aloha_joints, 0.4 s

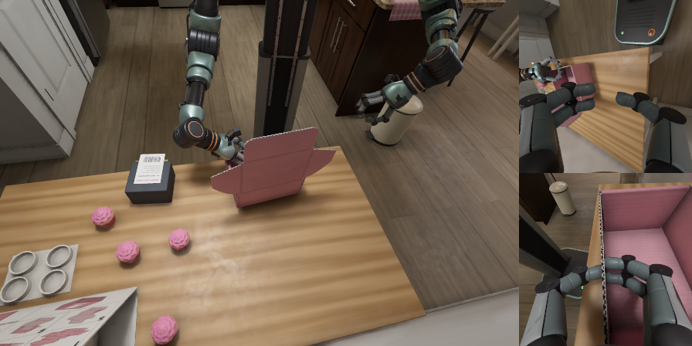R joints 1 9 76 58 -96 -21, 358 -125 840, -22 76 -62, 96 28 0, 0, tips 0 -9 128, 12 5 129, -12 6 130. L joints -25 46 125 73 -77 -69, 303 222 976, 1 -58 -82, -1 82 -58, 26, tips 0 22 129, 12 -21 130, -12 -21 130. Torso joints 851. Base. Camera 913 -143 1506, -59 6 -81, 1 100 6
[-0.431, 0.803, 2.178, 1.279, -1.340, -1.204, 0.21, 0.000, 0.022, 0.129, 0.012, -0.021, 0.130, -0.012, -0.021, 0.130, 0.022, 0.153, 1.323, 1.009, -1.673, -0.375, 0.00, 0.000, -0.009, 0.128, 0.012, 0.005, 0.129, -0.012, 0.006, 0.130, 0.851, 0.000, 0.000, 0.000]

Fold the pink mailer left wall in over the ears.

[-0.432, 0.802, 2.177, 1.278, -1.340, -1.205, 0.21, 0.000, 0.022, 0.130, 0.012, -0.021, 0.130, -0.012, -0.021, 0.130, 0.056, 0.270, 1.245, 1.132, -1.643, -0.396, 0.00, 0.000, 0.004, 0.119, 0.012, -0.007, 0.121, -0.012, -0.006, 0.123, 0.851, 0.000, 0.000, 0.000]
